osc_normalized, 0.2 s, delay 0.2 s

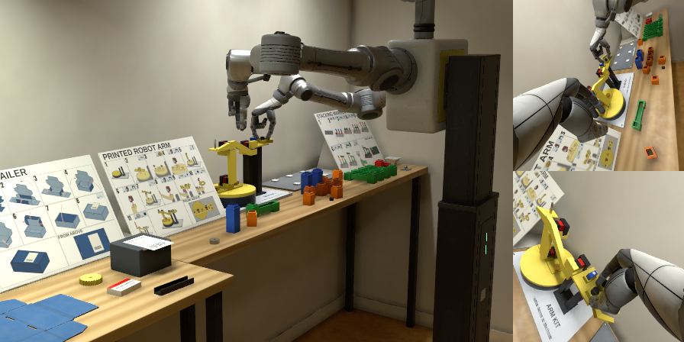R 681 -15 235, 1 2 -100, 88 48 2, 12, tips 15 30 134, 16 71 135, 7 46 76, -11 44 69. L 532 315 322, 0 0 -100, -67 74 0, 20, tips 16 -32 134, 25 -68 135, 7 -69 135, -11 -44 71. Base. Camera -759 2057 604, 57 -80 -20, -82 -58 0

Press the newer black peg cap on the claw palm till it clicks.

[-0.024, -0.014, 0.043, 0.000, 0.000, 0.000, 0.78, 0.000, 0.000, 0.000, 0.000, 0.000, 0.000, 0.000, 0.003, 0.009, 0.000, 0.000, 0.000, 0.000, 0.000, 0.000, 0.000, 0.000, 0.000, 0.61, 0.000, 0.000, 0.000, 0.000, 0.000, 0.000, 0.000, 0.000, 0.000, 0.000, 0.000, 0.000, 0.000, 0.000, 0.000]
